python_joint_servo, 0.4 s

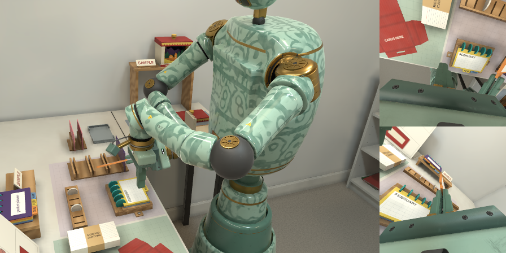R joints 57 8 -112 101 17 -131 -82, 442 5 929, 99 -1 -16, 13 -54 83, 4. L joints 73 36 -82 105 107 -109 -73, 437 149 938, 0 1 -100, 8 -100 -1, 0. Torso joints 376. Base. Camera 628 980 1546, -33 -83 -44, -94 33 8
right.servo_j([1.002, 0.148, -1.955, 1.767, 0.302, -2.281, -1.433])
right.gripper.move(0.004)
left.servo_j([1.274, 0.636, -1.431, 1.840, 1.861, -1.906, -1.269])
left.gripper.move(0.000)
torso.move(0.376)
base.move(0.000, 0.000, 0.000)

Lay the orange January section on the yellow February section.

right.servo_j([0.830, -0.062, -2.160, 1.457, 0.238, -2.428, -1.597])
right.gripper.move(0.000)
base.move(0.000, 0.000, -0.001)
